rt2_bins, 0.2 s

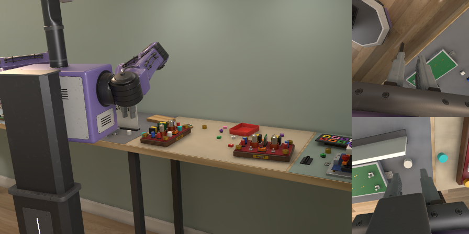R 547 20 96, 0 -1 -100, -17 -99 1, 37. L 390 291 183, -1 -1 -100, 92 38 -1, 23. Base. Camera -1060 -872 600, 89 36 -28, 36 -93 -5

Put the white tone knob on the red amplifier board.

0 128 129 124 128 128 128 154 128 128 128 128 128 128 191 128 128 128
